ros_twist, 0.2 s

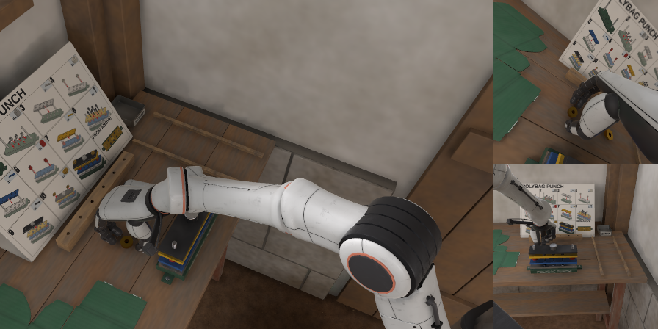R 409 -582 21, 0 1 -100, 69 -73 0, 42, tips 21 35 176, 34 98 178, 9 98 177, -14 57 94, -30 55 85. Base. Camera 487 -39 997, -35 -52 -78, -90 42 12

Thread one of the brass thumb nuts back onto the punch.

twist: {linear: {x: 0.000, y: 0.000, z: 0.000}, angular: {x: 0.00, y: 0.00, z: 0.00}}
gripper: {position: 0.036}
thumb: {thumb_x: -0.001, thumb_y: 0.022, thumb_z: 0.000}
index: {index_x: 0.004, index_y: -0.023, index_z: -0.002}
middle: {middle_x: 0.000, middle_y: -0.016, middle_z: 0.000}
ring: {ring_x: 0.000, ring_y: 0.000, ring_z: 0.000}
little: {little_x: 0.000, little_y: 0.000, little_z: 0.000}
cmd_vel: {linear: {x: 0.000, y: 0.000}, angular: {z: 0.00}}
